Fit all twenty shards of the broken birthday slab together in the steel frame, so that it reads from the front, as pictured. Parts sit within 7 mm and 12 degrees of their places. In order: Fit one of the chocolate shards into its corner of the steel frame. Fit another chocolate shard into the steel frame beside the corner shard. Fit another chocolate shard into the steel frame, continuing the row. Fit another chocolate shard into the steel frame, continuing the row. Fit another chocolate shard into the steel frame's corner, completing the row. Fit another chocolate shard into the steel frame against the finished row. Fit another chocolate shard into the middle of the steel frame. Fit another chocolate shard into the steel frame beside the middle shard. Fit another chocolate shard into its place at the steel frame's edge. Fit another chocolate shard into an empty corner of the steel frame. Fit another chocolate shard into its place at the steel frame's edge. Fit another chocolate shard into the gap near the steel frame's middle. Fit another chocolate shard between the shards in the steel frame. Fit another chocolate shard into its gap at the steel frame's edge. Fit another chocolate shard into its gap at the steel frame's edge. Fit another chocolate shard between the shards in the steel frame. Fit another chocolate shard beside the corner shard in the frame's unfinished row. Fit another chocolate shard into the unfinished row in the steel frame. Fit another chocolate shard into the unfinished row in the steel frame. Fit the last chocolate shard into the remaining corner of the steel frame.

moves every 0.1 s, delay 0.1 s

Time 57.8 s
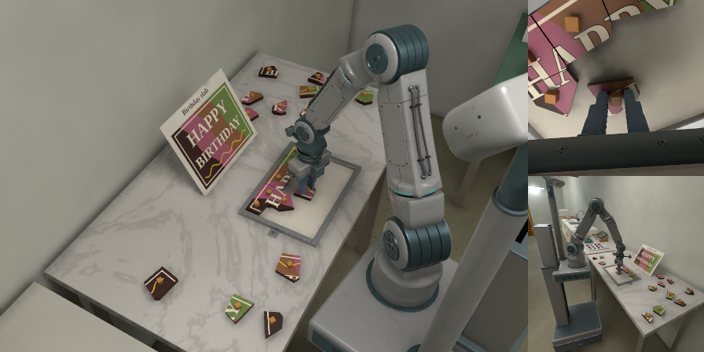C547 R530774494500600499579501562020e563641461

R503473530500508500500
R504478549500513500500
R505487562500518499500e504513523
R505495567500522499500e500520533
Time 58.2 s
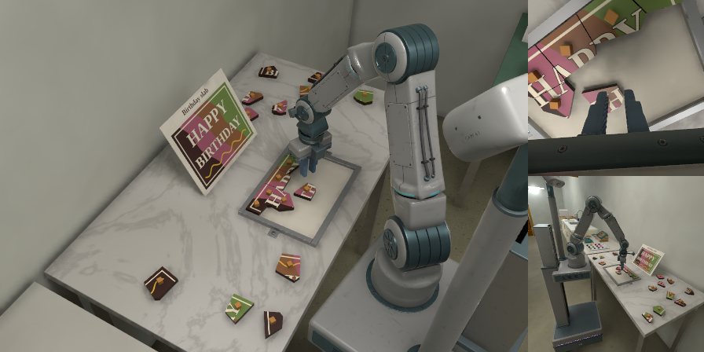C547 R531765508500600499586501551020e566642463

R506499570500524500500
R505500569501524500500
R506501569501525500500
R505501569501525500500
